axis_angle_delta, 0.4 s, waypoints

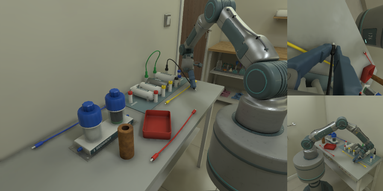R 504 -169 32, -56 17 -81, -57 63 53, 12. Base. Camera -206 664 508, 75 -48 -46, -54 -84 0

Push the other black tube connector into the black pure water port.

position: 1.9 3.5 7.1; rotation: 0.16 -0.97 0.16 25.4; gripper: 0.0
base: 0.0 0.0 0.0
